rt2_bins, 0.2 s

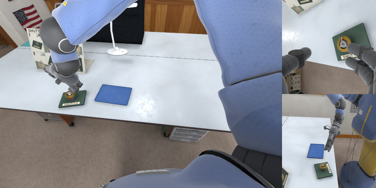R 653 254 192, 54 45 -71, -33 -66 -67, 70, tips 0 -47 175, 15 45 176, -15 45 176. Base. Camera 131 -21 612, 62 -16 -77, -25 -97 0

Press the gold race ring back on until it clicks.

0 128 129 128 128 128 128 139 128 128 128 128 128 128 128 128 128 128 128 128
